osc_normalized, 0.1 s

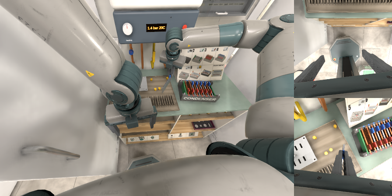R 599 -288 204, 24 -23 -94, -70 -72 0, 6. L 280 -3 233, 0 0 -100, 0 -100 0, 128. Camera 128 -19 633, 59 -13 -80, -22 -97 0

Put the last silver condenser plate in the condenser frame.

[0.009, -0.167, -0.002, -0.001, -0.002, 0.132, 1.00, 0.000, 0.000, 0.000, 0.000, 0.000, 0.000, -1.00]
